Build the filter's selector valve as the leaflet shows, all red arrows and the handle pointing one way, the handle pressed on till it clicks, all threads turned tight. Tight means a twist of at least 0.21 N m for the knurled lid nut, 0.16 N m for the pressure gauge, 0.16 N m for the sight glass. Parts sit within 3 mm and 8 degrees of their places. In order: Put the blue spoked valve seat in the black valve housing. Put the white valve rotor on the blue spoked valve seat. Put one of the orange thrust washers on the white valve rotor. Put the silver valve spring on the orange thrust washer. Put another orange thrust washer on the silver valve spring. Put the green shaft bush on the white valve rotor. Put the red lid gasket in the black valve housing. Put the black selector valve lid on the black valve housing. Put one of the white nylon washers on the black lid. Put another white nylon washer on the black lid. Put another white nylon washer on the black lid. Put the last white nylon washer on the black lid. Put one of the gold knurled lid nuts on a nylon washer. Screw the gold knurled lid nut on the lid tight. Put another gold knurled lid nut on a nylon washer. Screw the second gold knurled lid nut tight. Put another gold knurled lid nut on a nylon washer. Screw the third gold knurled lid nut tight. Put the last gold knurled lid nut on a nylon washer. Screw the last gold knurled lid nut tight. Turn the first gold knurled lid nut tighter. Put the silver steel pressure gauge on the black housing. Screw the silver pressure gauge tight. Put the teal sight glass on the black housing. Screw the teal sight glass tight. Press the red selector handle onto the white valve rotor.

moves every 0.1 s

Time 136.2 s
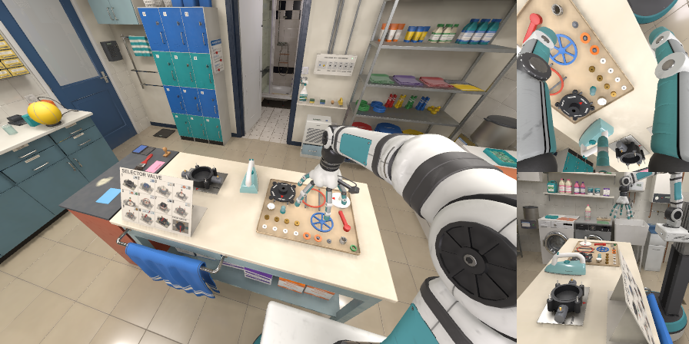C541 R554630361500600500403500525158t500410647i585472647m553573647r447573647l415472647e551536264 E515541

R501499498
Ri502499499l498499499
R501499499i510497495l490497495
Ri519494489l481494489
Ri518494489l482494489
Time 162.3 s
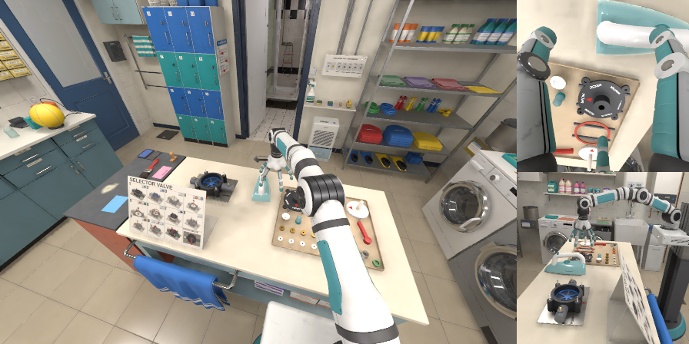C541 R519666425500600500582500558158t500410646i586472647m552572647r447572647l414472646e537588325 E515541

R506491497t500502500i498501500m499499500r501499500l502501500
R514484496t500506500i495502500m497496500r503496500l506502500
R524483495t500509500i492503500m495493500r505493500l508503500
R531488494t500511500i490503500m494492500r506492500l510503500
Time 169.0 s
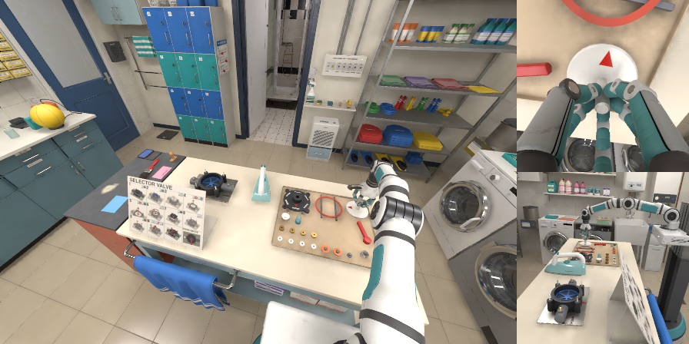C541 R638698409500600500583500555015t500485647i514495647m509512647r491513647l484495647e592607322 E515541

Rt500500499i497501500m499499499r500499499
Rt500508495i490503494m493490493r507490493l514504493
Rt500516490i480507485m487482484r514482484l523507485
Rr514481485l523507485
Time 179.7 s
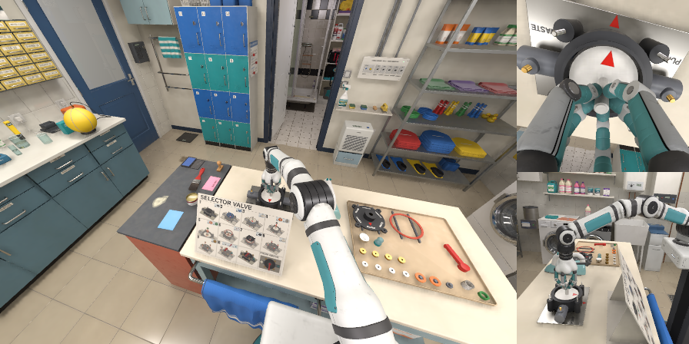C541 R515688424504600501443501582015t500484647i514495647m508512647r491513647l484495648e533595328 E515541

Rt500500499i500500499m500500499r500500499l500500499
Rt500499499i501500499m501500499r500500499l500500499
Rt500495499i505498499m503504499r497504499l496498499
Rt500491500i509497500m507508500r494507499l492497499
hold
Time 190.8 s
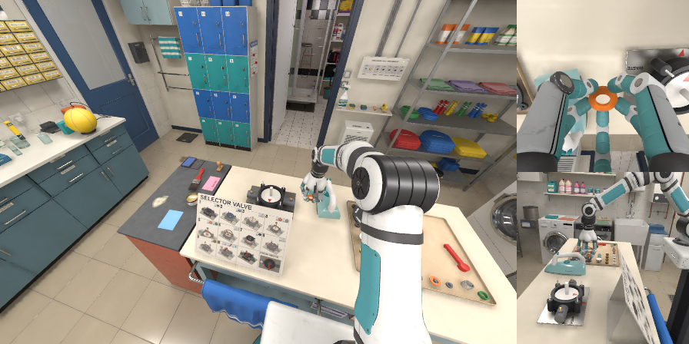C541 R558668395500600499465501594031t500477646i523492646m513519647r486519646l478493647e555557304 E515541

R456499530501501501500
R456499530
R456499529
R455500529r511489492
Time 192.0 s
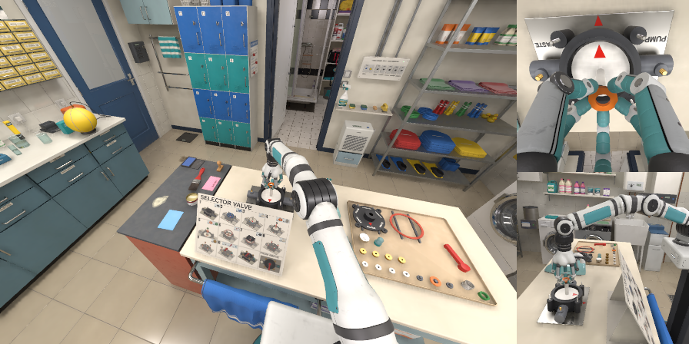C542 R514680425500600500466500594031t500477646i523492646m513519647r486520646l478493647e535593327 E515541

R502503498
hold
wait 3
R502499498
hold
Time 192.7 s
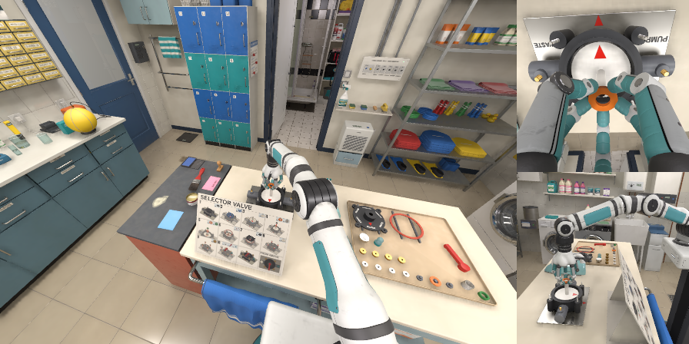C541 R515680425500600500466500594031t500477646i523492646m513519647r486520646l478493647e535593327 E515541

R502498498
Ri487507493m490487491r510488493l516503492
hold
hold
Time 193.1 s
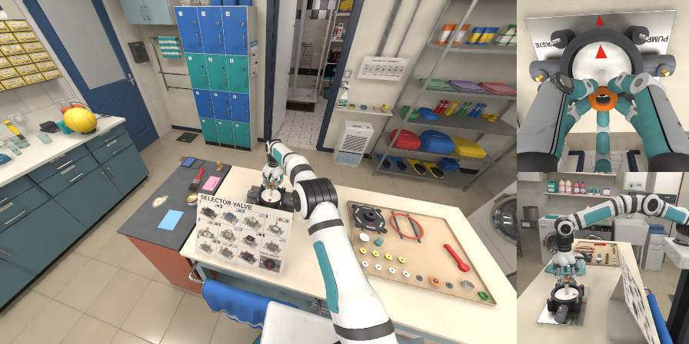C541 R515680425500600500466500594031t500477646i523492646m513519646r486520646l478493647e535593327 E515541

R501504498
R502509498
R502511498
R501510498
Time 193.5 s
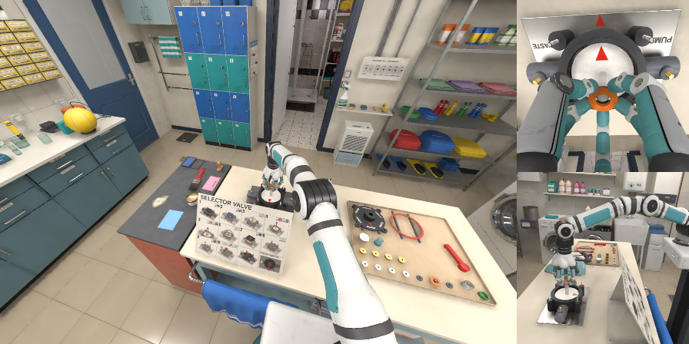C541 R515683425500600500466500594031t500477646i523492646m513519646r486520646l478493647e535594328 E515541

R501514498
R501519498
R501523499
R501523499
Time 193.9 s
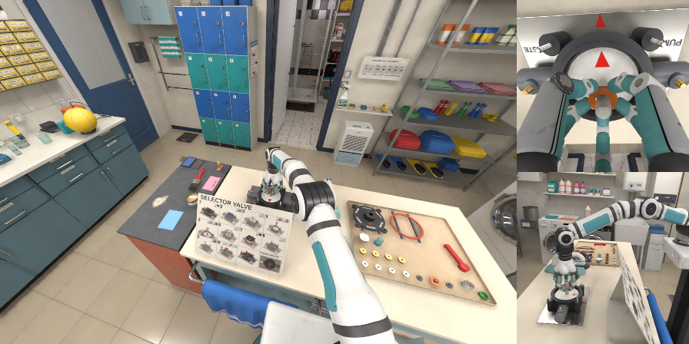C541 R515692425500600500466500594031t500477646i523492646m513519646r486520646l478493647e535598329 E515541

R501520499
R501513498
R500506498
hold
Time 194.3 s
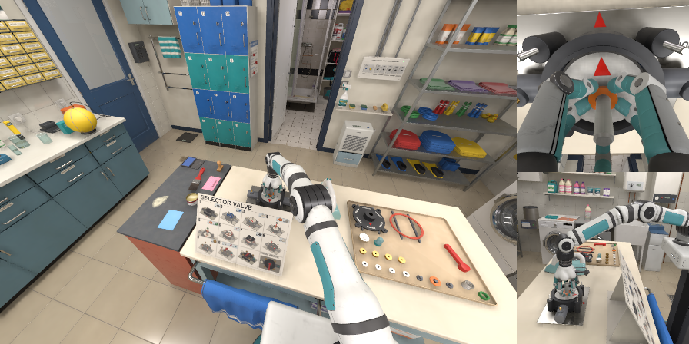C541 R516698424500600500466500594031t500477646i523492646m513519646r486520646l478493646e535601330 E515541

hold
Rt500507497i490505495m493490494r507491495l512503495
Rt500502499i496502498m497496498r503497498l504501498
Rt500499500i501500500m500501500r500501500l499500500
hold
Rt500499500m500501500r500501500
Ri501500500m501501500r500501500l499500500
Rt500497500i503499500m502502500r498502500l497499500
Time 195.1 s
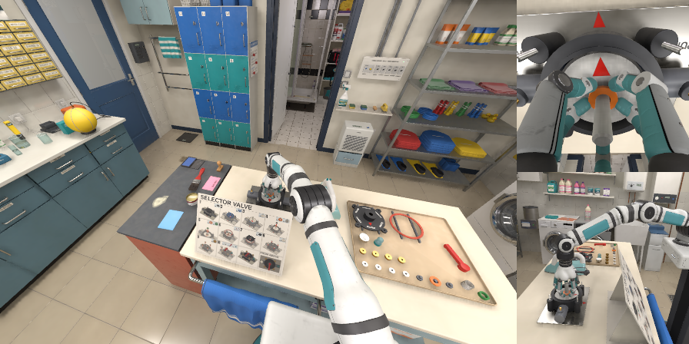C541 R515698425500600500466500594035t500475646i525492646m515520647r485521646l477493646e535601330 E515541

Rt500495500i505498500m504505500r497504500l493497500
Rt500493500i506498500m504506500r496505500l492497500
Rt500494500i506499500m504506500r496505500l493497500
Rt500495500m503504500l495498500
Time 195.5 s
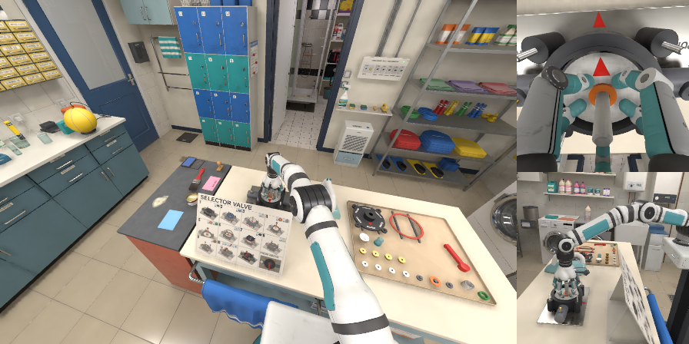C541 R515698425500600500466500594046t500469646i529490646m518525646r482525646l471490646e535601330 E515541

Rt500499500i501500500m501501500r499501500l498499500
Rt500503499i496501499m498496499r503497499l504501499
Rt500508498i490503497m494491497r506491497l510504497
Rt500511496i485505494m491487494r509487494l515505494
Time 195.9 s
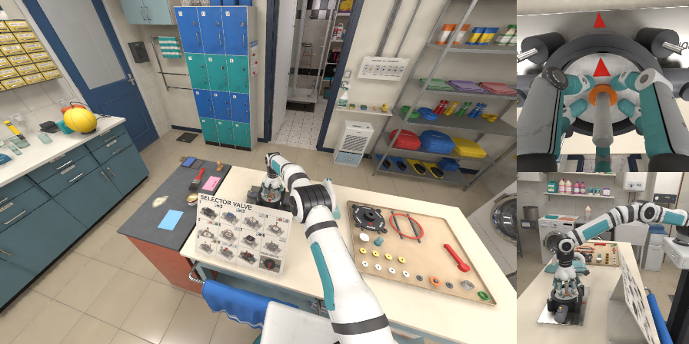C541 R515698425500600500466500594038t500472645i525492645m516521645r484522645l474492645e535602330 E515541

R501497499t500506498i491503497m494492497r505492497l509503497
R501488499t500505499i493502498m496494498r504494498l507502498
R501479498t500494504i508497505m506508505r495508505l491497505
R501471498i510497504m507510505r494510505l490497505
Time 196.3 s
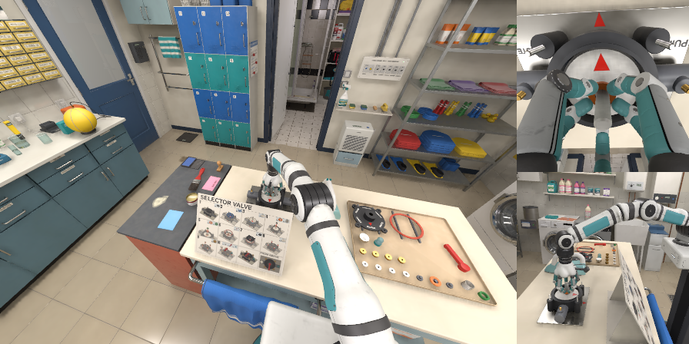C542 R515694425500600500466500594027t500477644i521493644m512516643r487517643l480493643e535599329 E515541

R501468498
R501466499i504499501m502504501r498503501l496499501
R503467497t500499500i499500500l500500499
R514473488i499500500m499499500
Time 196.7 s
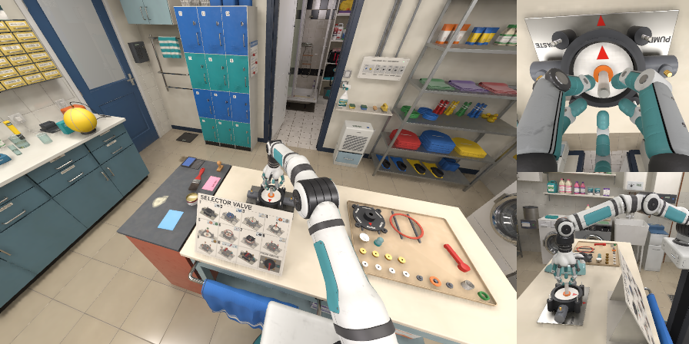C542 R516679424500600500466500594044t500471647i529491647m517525647r482525647l471491647e535592327 E515541

R528479477m500499500
R538485469
R542490465
R543495464499501500500
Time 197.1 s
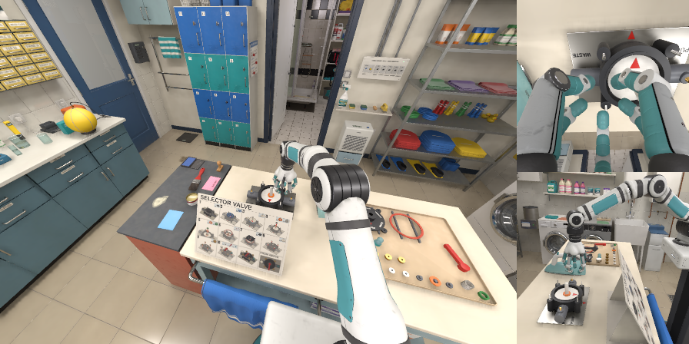C541 R532674411499600500466499594043t500471647i528491647m518524647r482525647l472491646e542573319 E515541

R544497464
R545498464
R545498464
R544498464500501500500
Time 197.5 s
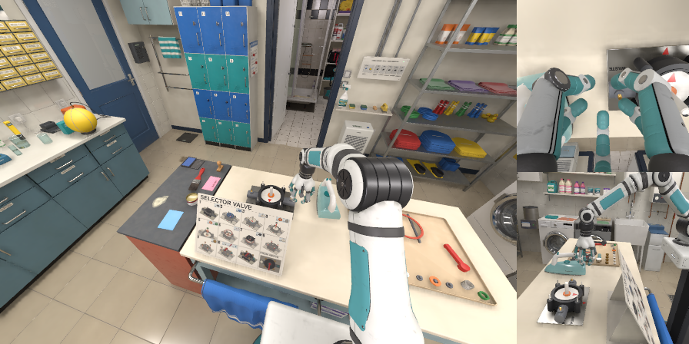C541 R549674398499600500467500594043t500471647i528491647m518524647r482525647l472491646e551561309 E515541

R544499465
R545499465
R546499466499501499500
R546499466
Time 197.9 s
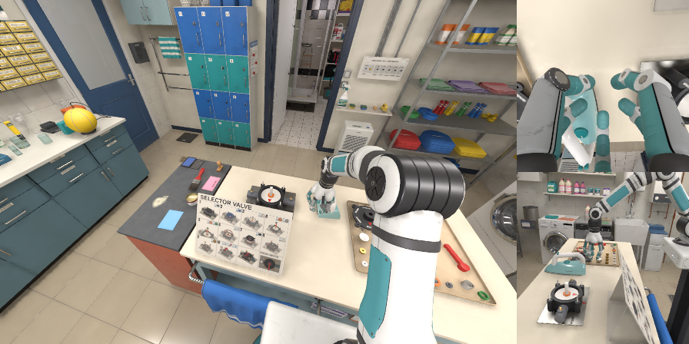C541 R571674382499600500469500595043t500471647i528491647m518524647r482525647l472491646e558553300 E515541

R546500466
R546500467
R547500468
R547500469500501500500
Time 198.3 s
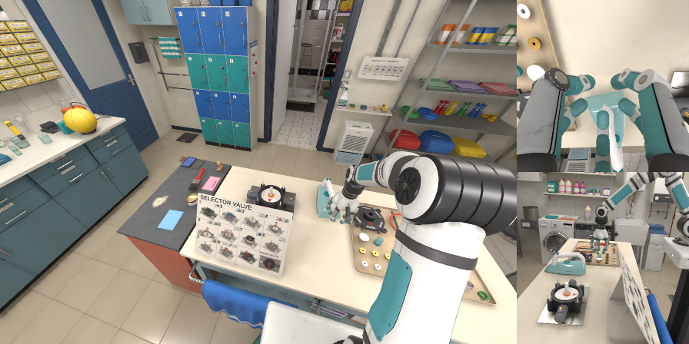C541 R591674369499600500469500595043t500471647i528491647m518524647r482525647l472491646e565549293 E515541

R547501469
R548501469
R548501470499501499500
R548501470
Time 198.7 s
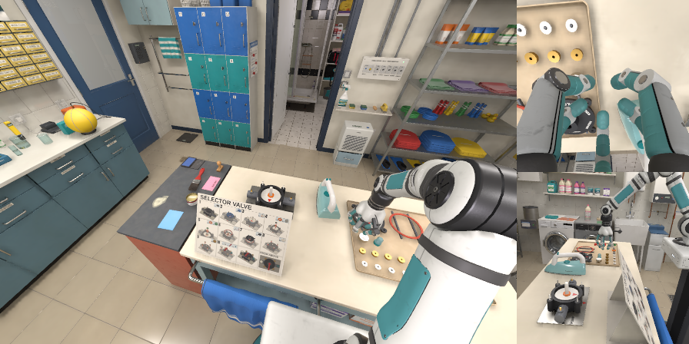C541 R611675357499600500470500595043t500471647i528491647m518524647r482525647l472491646e573548288 E515541

R549502471
R549502472500501500500
R549502473
R550502474500501499500
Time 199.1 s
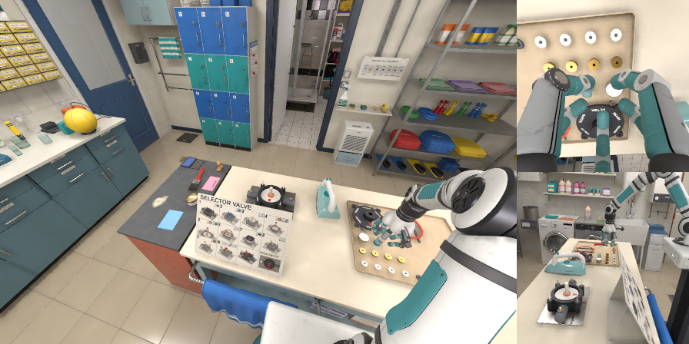C541 R632676345499600500471500596043t500471647i528491647m518524647r482525647l472491646e581549284 E515541

R550502475
R550503476
R550503477
R551503478500501499500
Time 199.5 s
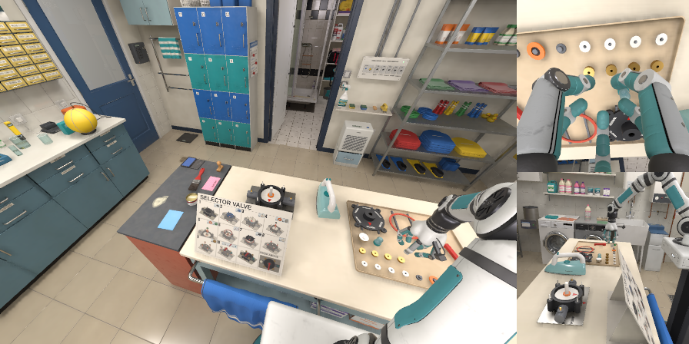C541 R654678336499600500471500596043t500471647i528491647m518524647r482525647l472491646e591553282 E515541

R551503478
R551503478
R551503479
R551504479500501500500
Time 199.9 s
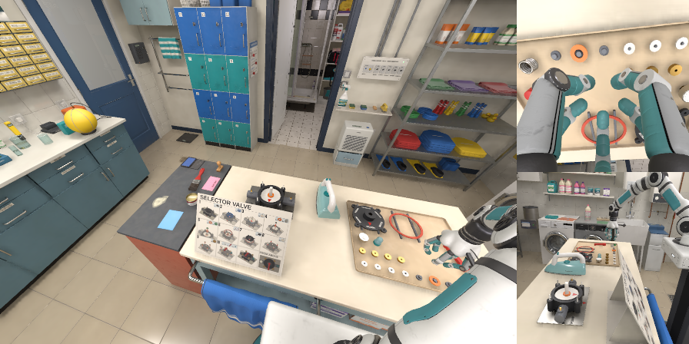C541 R677679327499600500472500596043t500471647i528491647m518524647r482525647l472491646e603561281 E515541

R551505479
R550508480500501499500
R549510480
R548515480
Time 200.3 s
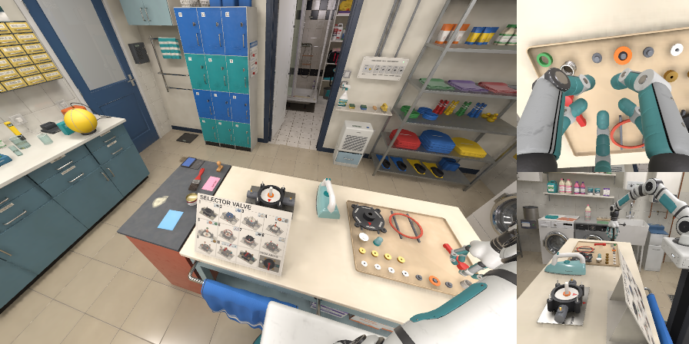C541 R699684319499600500473500596043t500471647i528491647m518524647r482525647l472491646e616573279 E515541

R545521481
R536529485
R526533489
R514531494
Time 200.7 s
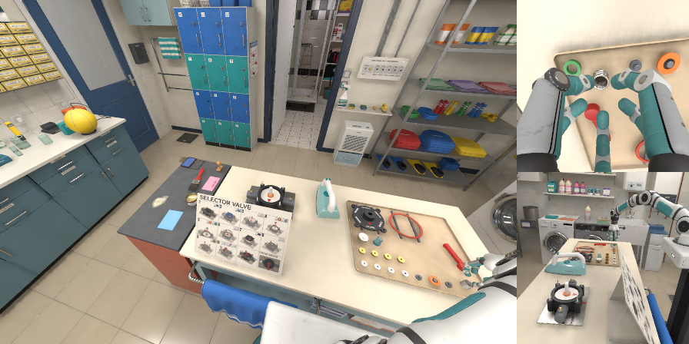C541 R713697313499600500473500596043t500471647i528491647m518524647r482525647l472491646e626591278 E515541

R505524498
R500512499
R499503499500501499500
hold
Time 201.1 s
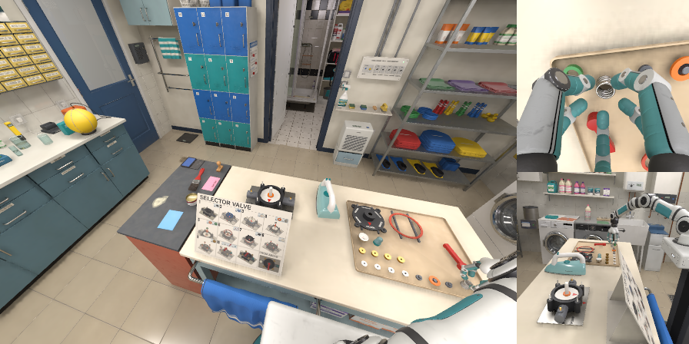C541 R714702313499600500474500597043t500471647i528491647m518524647r482525647l472491646e628596278 E515541

hold
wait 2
R497498500
hold
R497499500
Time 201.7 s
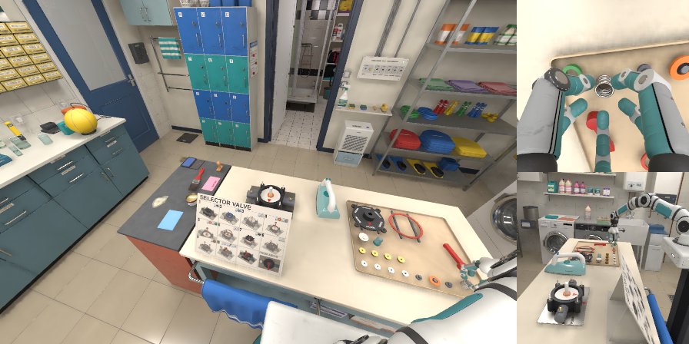C541 R714701313500600500474500597043t500471647i528491647m518524647r482525647l472491646e628596278 E515541

hold
hold
hold
R499505500
R499513501
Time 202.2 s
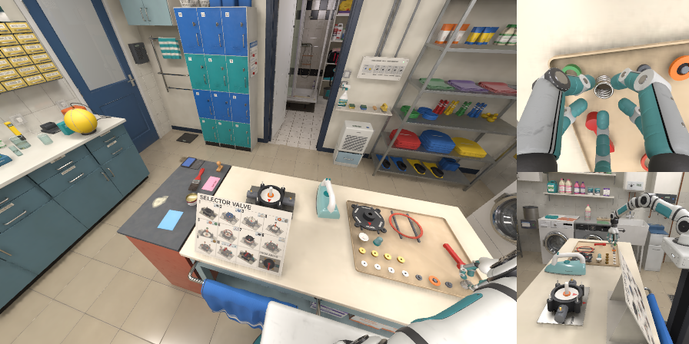C541 R713702313500600500474500597043t500471647i528491647m518524647r482525647l472491646e628596278 E515541

R498519501
R499519500
R499511499
R499503499
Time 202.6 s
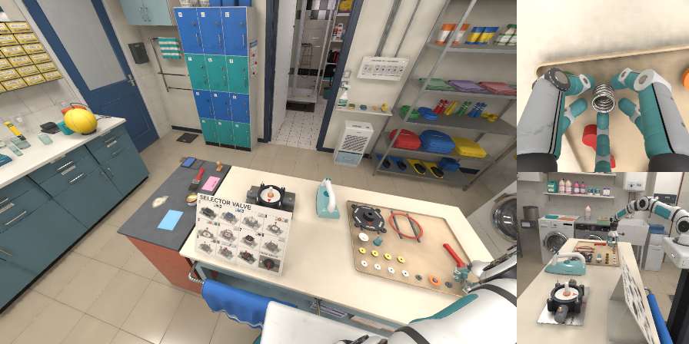C541 R713710313499600500474500597043t500471647i528491647m518524647r482525647l472491646e629601279 E515541

hold
hold
Rt500502500i498501500m498498500r502498500
Rt500505500i495502500m496495500r503495500l503501501
Rt500505500r503495500
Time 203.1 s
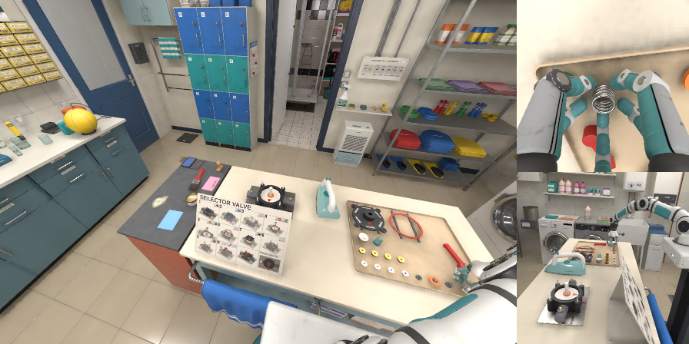C541 R713710314500600500474500597037t500474647i526492647m516522647r484522647l473491647e629601279 E515541

Rt500505500i494502500m497495500r503495500l504501501
Rt500505500i494502500m496495500r504495500l505502500
Rt500505500i494502500m496495500r504495500l506502500
Rt500505500i494502500m496495500r504495500l506502500
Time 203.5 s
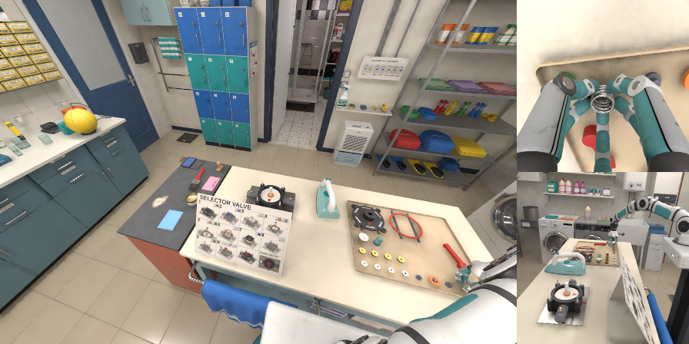C541 R713710314500600500474500597028t500478647i521493647m513518648r487518648l477492647e629601279 E515541

Rt500500499i498500499m499499499r501499499l506502499
Rt500503499i496501498m497496498r503496498l503501499
Rt500507497i491503495m493491495r507491495l508503496
Rt500512495i485505492m490487492r510487492l513504493
Rt500513494i482506491m488484490r512485490l516505491
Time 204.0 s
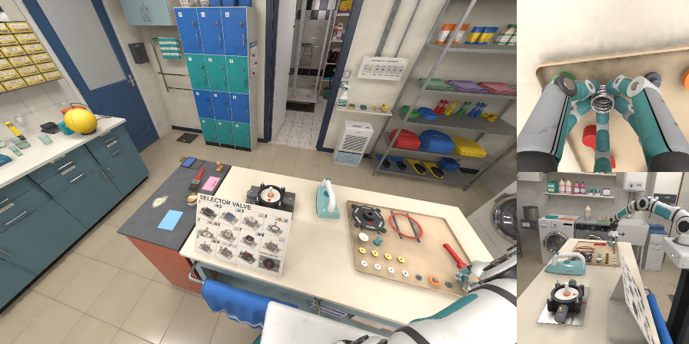C541 R713710314500600500474500597025t500479647i519494647m512516648r487517648l480493647e629601279 E515541

Ri483506491m489485490
hold
hold
R499489500
R498479500
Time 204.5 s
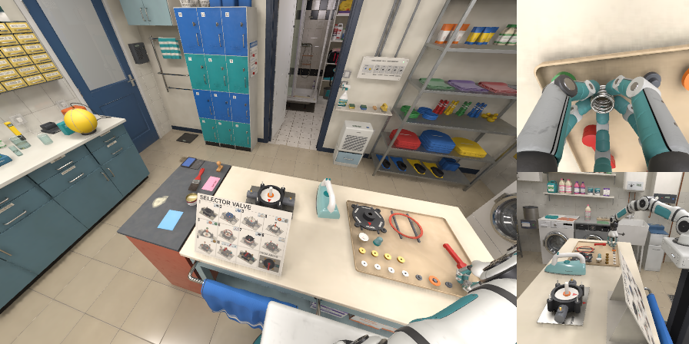C541 R713709313499600500474500597025t500479647i519494647m512516647r487517647l480494647e629600279 E515541

R496467501
R492459503
R485455507
R478456512
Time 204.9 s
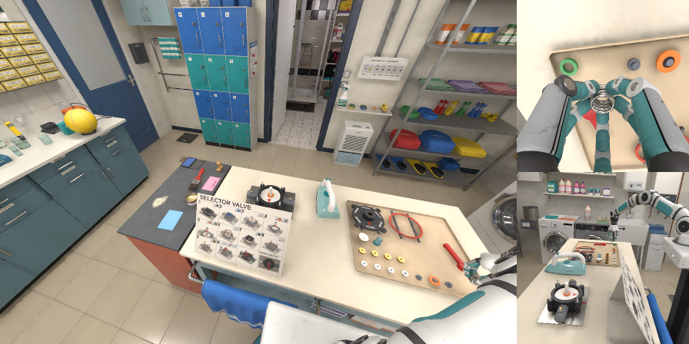C541 R710694315500600500474500597025t500479647i519494647m512516647r487517647l480494647e625588278 E515541

R469461517
R462466520
R457473523
R454478525
